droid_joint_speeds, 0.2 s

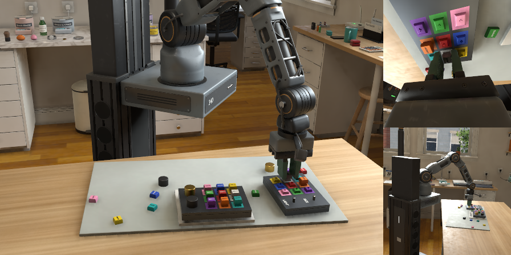R joints 30 52 96 0 32 25, 472 -241 854, 0 0 -100, -82 -58 0, 20. Torso joints 572. Base. Camera 664 -1269 1392, -38 84 -38, 91 41 1

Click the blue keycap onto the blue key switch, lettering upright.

[0.04, -0.19, 0.11, 0.00, 0.07, -0.11, 0.79, 0.000, 0.000, 0.000, 0.00]
